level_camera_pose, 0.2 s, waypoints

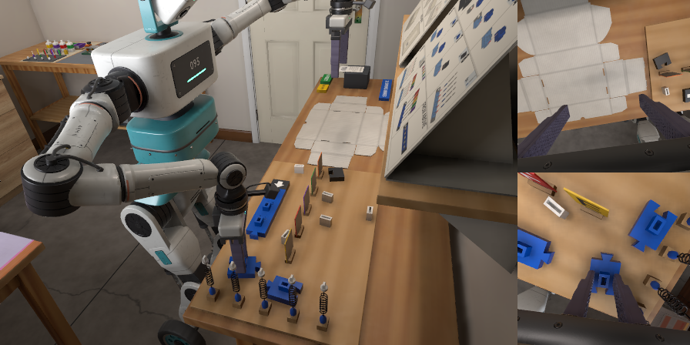R -95 661 604, 0 100 -1, -6 -1 -100, 34. L 232 417 1199, 0 100 0, -37 0 -93, 128. Base. Camera 700, -5 56 83, 100 8 0
R476665401500600499494499400034 L558604550500600500463500407128 B500500500

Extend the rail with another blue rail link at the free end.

R476665401500600500494500400000 B500500499
